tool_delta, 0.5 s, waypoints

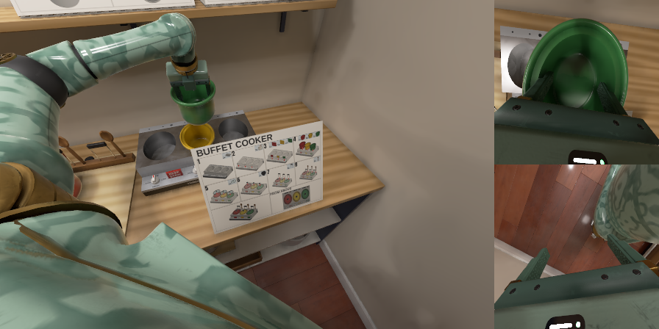R 302 903 -201, -13 97 -22, -87 0 49, 110. L -179 314 570, -8 93 37, 98 1 19, 84. Base. Head 30 50. Camera 1461, 0 77 64, 100 0 0

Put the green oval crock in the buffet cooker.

R500500500500500500500 L500498497500500500514 B505493486
